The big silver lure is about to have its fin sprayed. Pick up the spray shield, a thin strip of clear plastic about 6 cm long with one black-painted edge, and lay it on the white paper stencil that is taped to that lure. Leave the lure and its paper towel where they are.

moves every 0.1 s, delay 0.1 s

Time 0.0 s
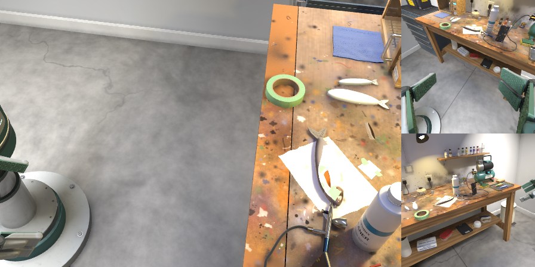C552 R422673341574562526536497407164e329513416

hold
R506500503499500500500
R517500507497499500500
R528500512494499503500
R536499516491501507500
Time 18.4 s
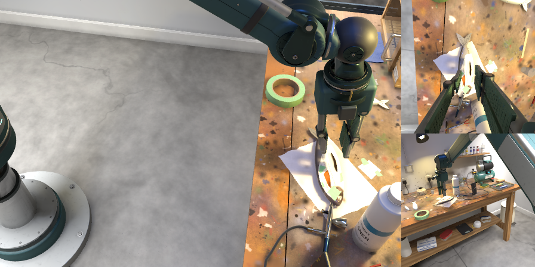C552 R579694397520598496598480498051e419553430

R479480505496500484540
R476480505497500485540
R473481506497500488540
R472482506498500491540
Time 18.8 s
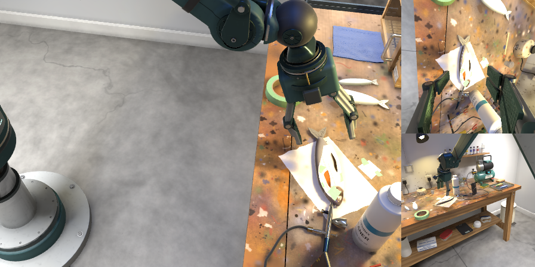C552 R570686399541591491591459499114e405540434

R478487505499500495530
R486492503
R494497502
R498499500500500501500
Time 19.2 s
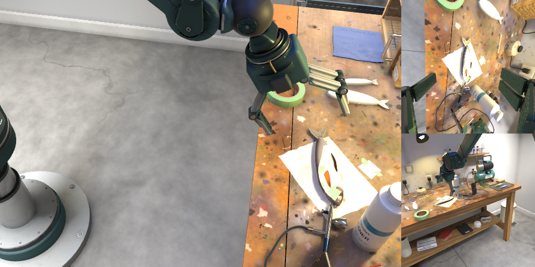C552 R560680401550586489587450500164e393531436

hold
hold
hold
hold
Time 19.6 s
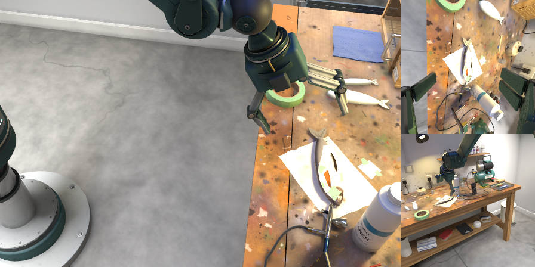C552 R560680401549587489587451500164e392531436

hold
hold
hold
hold
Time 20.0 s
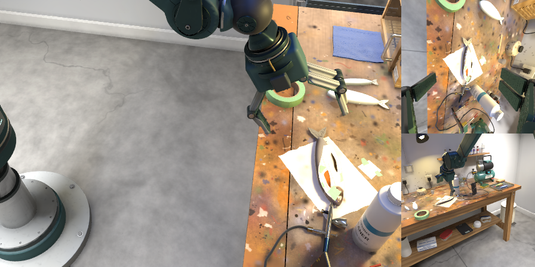C552 R560680401549587489587451500164e392531436

hold
hold
hold
hold
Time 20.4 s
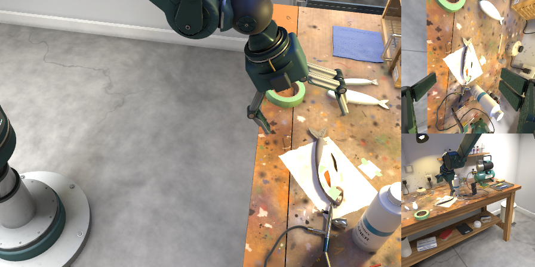C552 R560680401549587489587451500164e392531436

done
